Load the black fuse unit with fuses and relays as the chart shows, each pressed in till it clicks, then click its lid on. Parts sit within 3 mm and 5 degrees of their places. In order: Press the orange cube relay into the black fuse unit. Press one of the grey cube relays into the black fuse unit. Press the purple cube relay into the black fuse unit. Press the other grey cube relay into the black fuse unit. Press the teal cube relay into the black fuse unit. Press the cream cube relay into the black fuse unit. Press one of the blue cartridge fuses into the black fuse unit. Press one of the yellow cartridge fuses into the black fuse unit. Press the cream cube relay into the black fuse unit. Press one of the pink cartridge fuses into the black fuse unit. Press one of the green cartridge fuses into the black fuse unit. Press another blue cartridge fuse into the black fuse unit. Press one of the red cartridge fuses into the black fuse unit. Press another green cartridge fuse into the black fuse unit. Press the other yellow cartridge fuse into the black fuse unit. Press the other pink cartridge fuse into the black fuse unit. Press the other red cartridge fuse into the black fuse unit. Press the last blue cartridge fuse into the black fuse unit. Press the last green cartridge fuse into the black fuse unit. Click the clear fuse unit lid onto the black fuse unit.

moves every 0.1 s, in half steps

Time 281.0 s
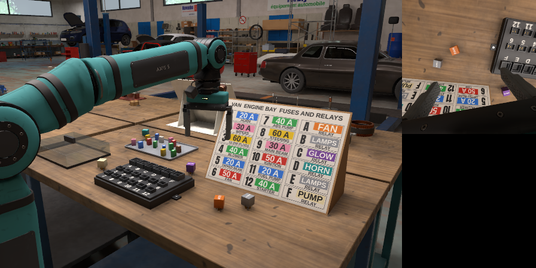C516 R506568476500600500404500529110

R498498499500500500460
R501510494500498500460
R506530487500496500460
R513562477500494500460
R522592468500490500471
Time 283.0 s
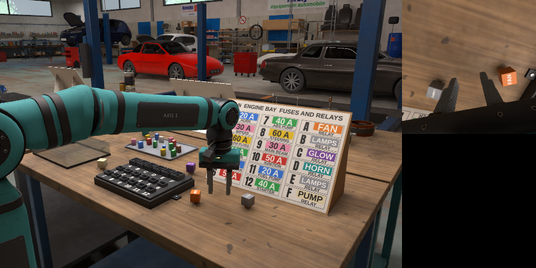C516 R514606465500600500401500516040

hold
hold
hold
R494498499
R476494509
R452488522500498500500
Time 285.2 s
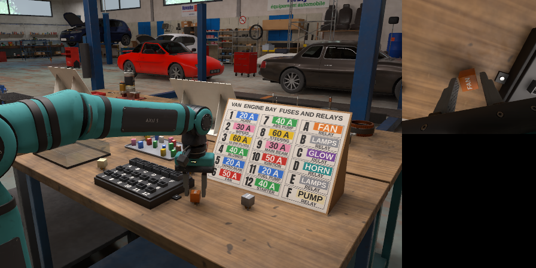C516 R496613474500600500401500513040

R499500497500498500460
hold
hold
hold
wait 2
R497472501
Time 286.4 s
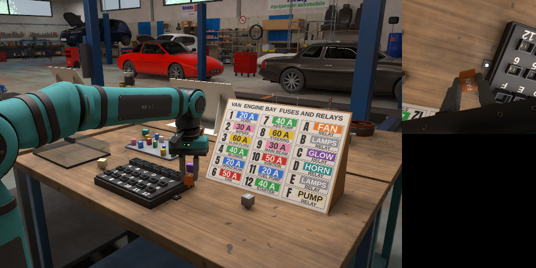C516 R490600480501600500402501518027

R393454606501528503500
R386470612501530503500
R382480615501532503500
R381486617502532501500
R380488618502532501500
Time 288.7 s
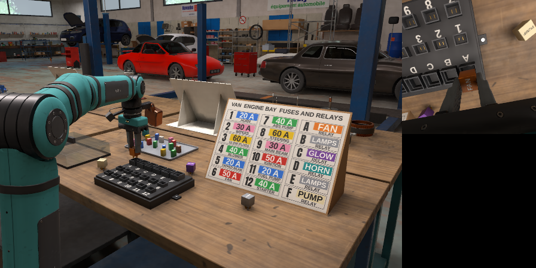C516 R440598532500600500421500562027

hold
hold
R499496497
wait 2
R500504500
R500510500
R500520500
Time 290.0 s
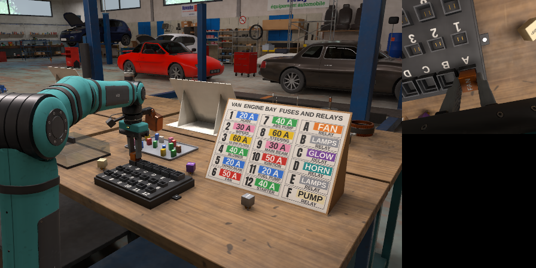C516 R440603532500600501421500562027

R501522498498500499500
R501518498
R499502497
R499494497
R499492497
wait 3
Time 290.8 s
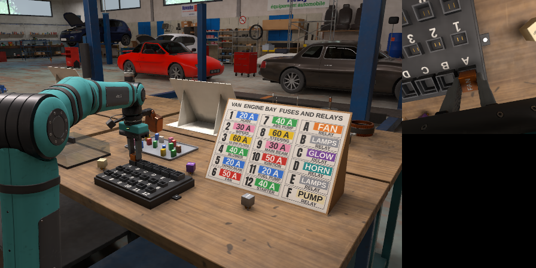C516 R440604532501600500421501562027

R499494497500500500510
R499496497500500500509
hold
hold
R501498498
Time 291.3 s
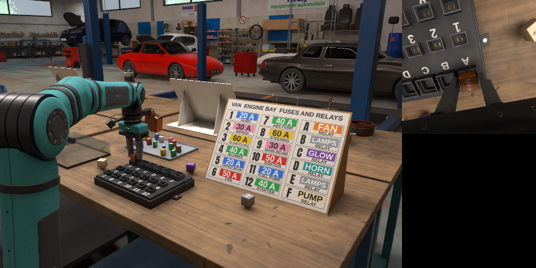C516 R440604532501600500421501562037

R501490498
R501474498
R504456495500498500504
R527450480500488500500
R556452460500476500500
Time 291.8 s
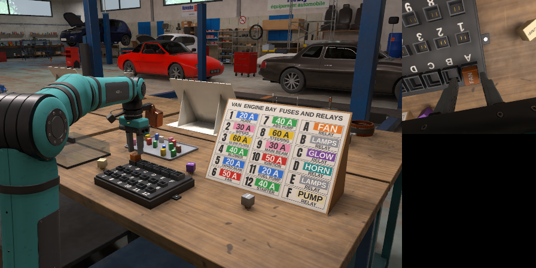C516 R442598531501600500420501559040

R592466435500460500500
R616478418500448500500
R635492406500442500500
R641498403500438500500
R642504401500438500500
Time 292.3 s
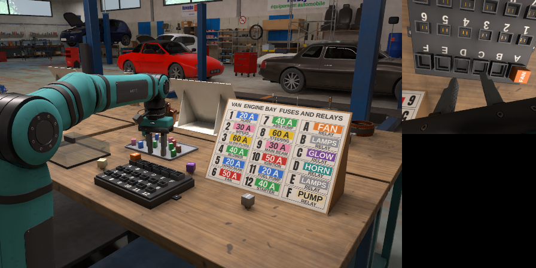C516 R465596515500600500404500527040

R642506401500436500500
R642506399501436498500
R644506400501436498500
R642506399501436498500
R642508399499436497500
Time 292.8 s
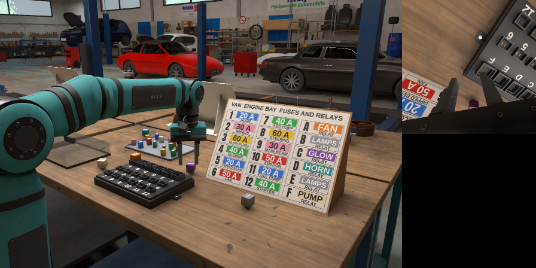C516 R493597496500600501401500484040

R642508399499436497500
R644508400499438497500
R644510400498438499500
R642512401498438499500
R632520407498442499500
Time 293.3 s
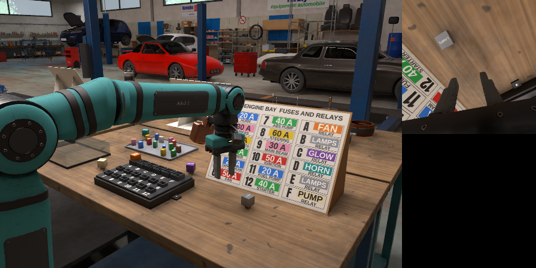C516 R521599477499600501417500444040

R618526418499448497500
R585532441499462497500
R553534463499476497500
R525526481
hold
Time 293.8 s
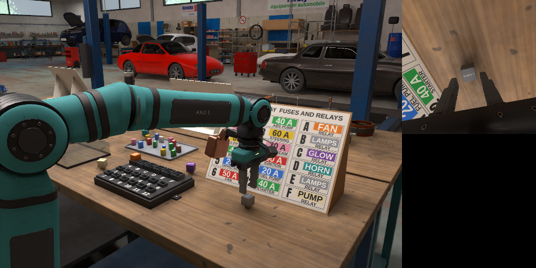C516 R535605467500600501431500428040

hold
R498500499
hold
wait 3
R496496500
hold
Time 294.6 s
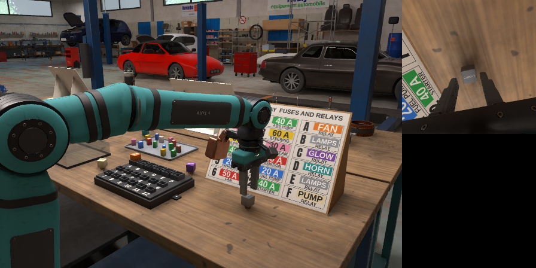C516 R535606467500600500431500428040

hold
hold
R496498498
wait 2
R498516499
R498532499
R497542501
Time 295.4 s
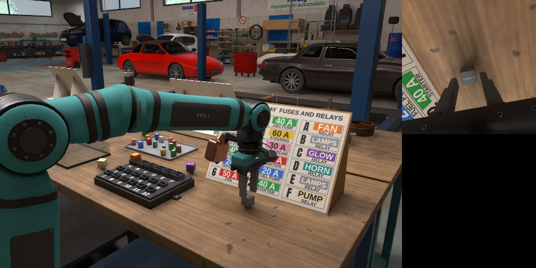C516 R535609467500600500431500428040

R497540501
R496526498
hold
hold
R498498499498500499460
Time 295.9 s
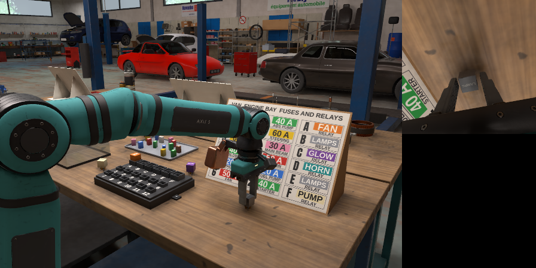C516 R535614467500600500431500428040

hold
hold
hold
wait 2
R493472501
R483446508
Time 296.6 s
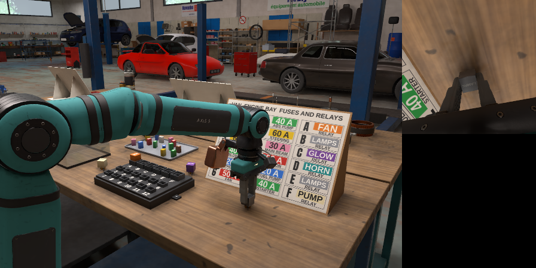C516 R535612467500600499431500428027

R453422529
R419418550500498500500
R389428572
R368446584502496501500
R357464592502496501500
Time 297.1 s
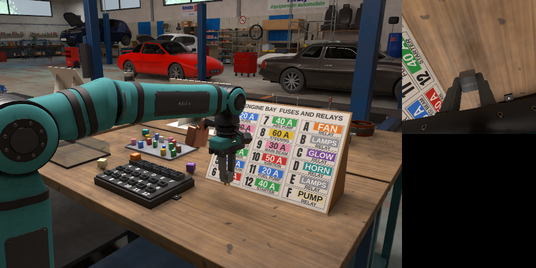C516 R518599479501600499432500427027

R354474595502494501500
R351480596
R351482596501494503500
R351482596
R350484598501496503500
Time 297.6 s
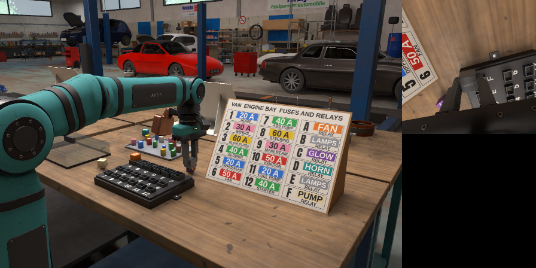C516 R489595498501600499434500425027

R350484598502496501500
R350486598502494501500
R351488596
R352494594501496503500
R365504585499496502500
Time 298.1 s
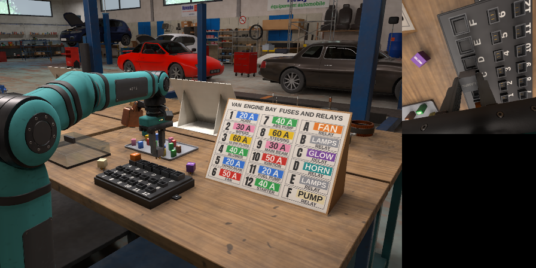C516 R460593517501600500436500423027

R386514574
R422524549
R456530528502498501500
R481524511
hold
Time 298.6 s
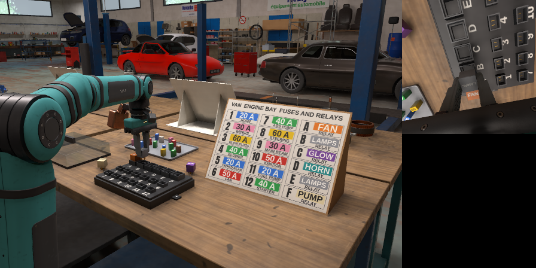C516 R448598525501600500438500422027

R498504499
hold
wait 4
R502498496
hold
R504498497
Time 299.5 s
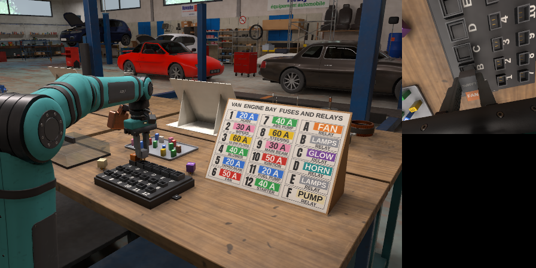C516 R448598525501600500438500422027

hold
R501498498
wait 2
R498504499
R499512502
R499522502
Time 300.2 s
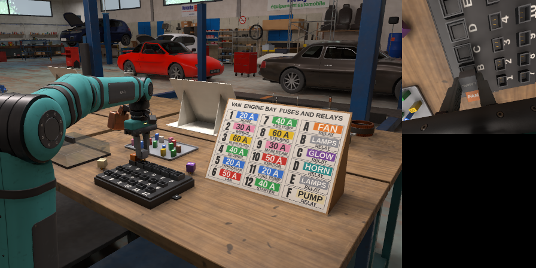C516 R448599526501600500438500422027

R500528500
R499530497
R499530497
R499526497
R499526497
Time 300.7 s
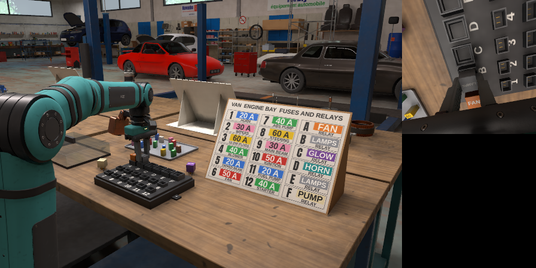C516 R448604526501600500438501422027

hold
hold
R499506497
R499498497
R499496497
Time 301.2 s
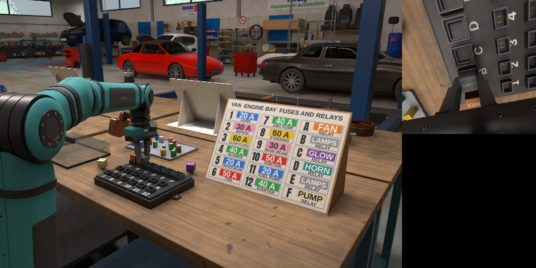C516 R448605526501600500438500422027

hold
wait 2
R499498497500502500510
R499500497500502500509
hold
R500498500
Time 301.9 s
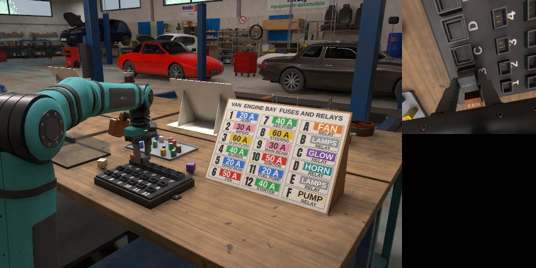C516 R448605526501600500437500422036

R500494500
R501490498
R501472498
R505456498500498500500
R528450502500490500500
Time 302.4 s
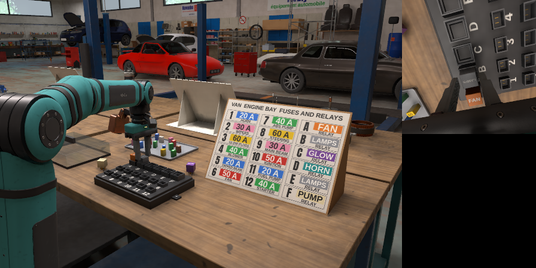C516 R448601526501600500438500422036

R557456505500482500504
R599474511500472500500
R631490513500462500500
R652506516500456500500
R659516515500454500500
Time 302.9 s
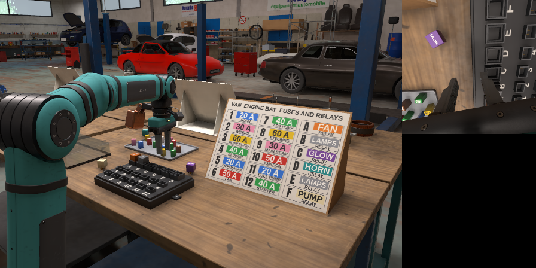C516 R470597529500600500456500410040

R646528513500458500500
R627536511500462500500
R590540507501474498500
R554538503501484498500
R526528501
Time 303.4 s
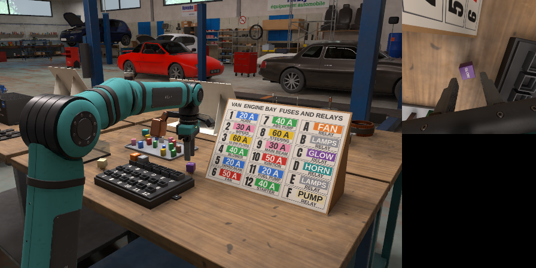C516 R490605531500600500476500403040

hold
hold
hold
R498498499
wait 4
R496496498
hold
hold
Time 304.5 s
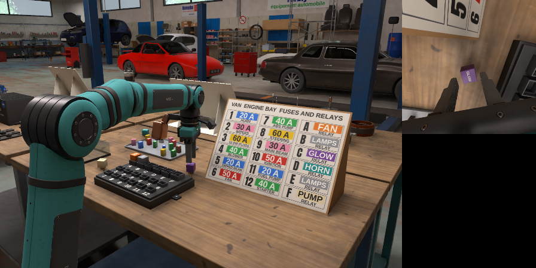C516 R491606531500600500476500403040

R498498499
R498498499
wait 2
R498516499
R498532499
R498542499
R498538499
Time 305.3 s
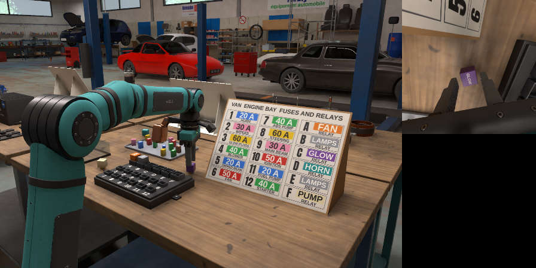C516 R491610531500600500476500403040

R498526499
hold
hold
R499498497500500500460
R499498497
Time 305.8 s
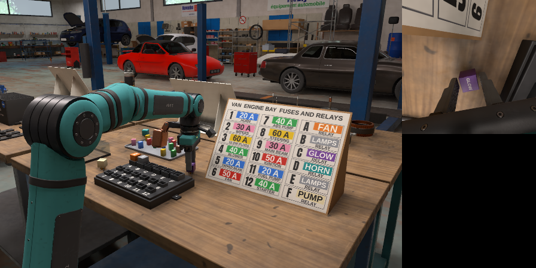C516 R490614531500600500476500403028

hold
hold
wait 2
R491474496500502500500
R477450492500508500500
R441426479500520500500
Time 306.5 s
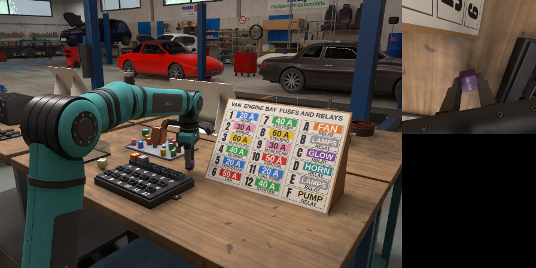C516 R489610531500600500474500403027

R403414466500534500500
R370418452500544500500
R355426447500550500500
R360448450500548500500
R379470456499542502500
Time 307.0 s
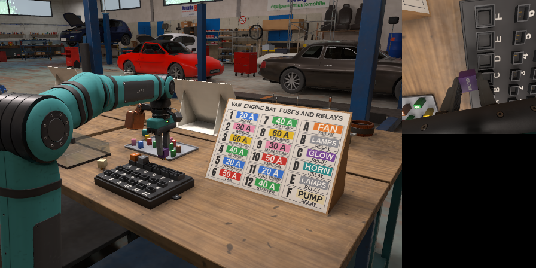C516 R464596522501600500447501415027

R415498469501530503500
R451516482501518503500
R480520491
hold
hold
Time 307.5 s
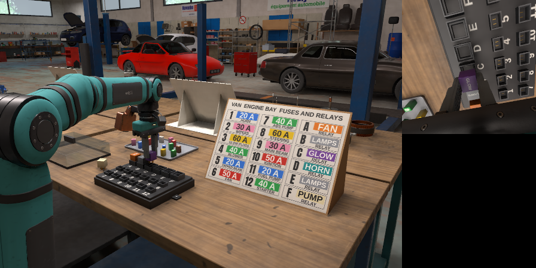C516 R456598519500600500438500421027

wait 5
R501498498
hold
hold
R501506498
R501514498
R500522500
R498528499
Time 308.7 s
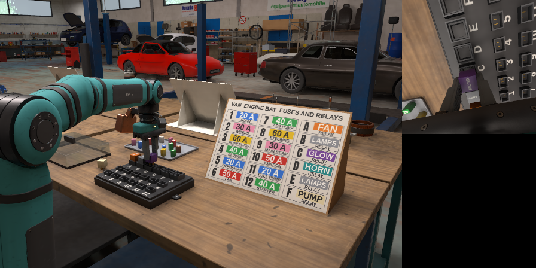C516 R456600519500600500438500421027

R498530499
R499530497
R501526498
R501526498
R501524498498500499500
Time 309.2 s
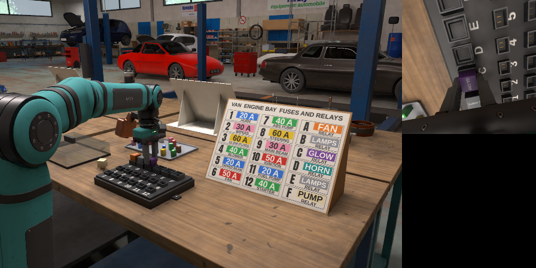C516 R456604519500600501438501421027

R501516498
R501506498
R501498498
R501496498
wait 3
R501498498500500500510
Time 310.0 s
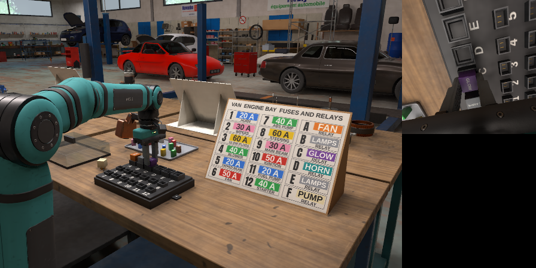C516 R456605519500600500438500421027

R501500498500500500509
hold
R499498497
R499496497
R499490497
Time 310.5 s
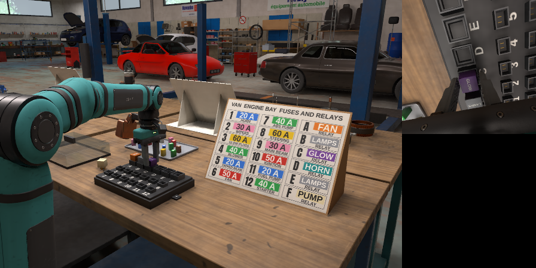C516 R456605519500600500438500421036

R499472497
R502450496500504500500
R510418489500520500500
R519390478500538500500
R530368470500558500500
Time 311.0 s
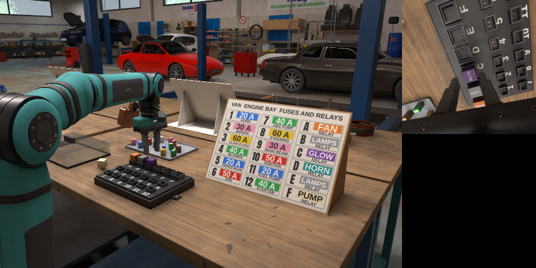C516 R458592518500600500429500429036

R538354462500572500500
R541350460500580500500
R545348457500584500500
R543348456500586500500
R545350455498588499500
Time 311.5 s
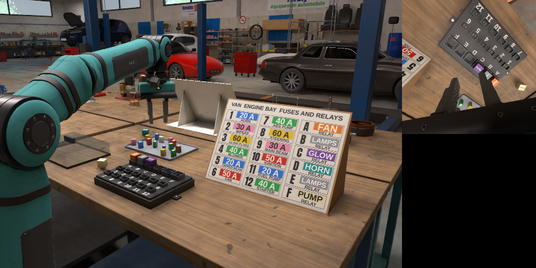C516 R465566511500600500404500471036

R543358456498586499500
R541370460498580499500
R534398465499568497500
R526430473499552497500
R516462481500532500500
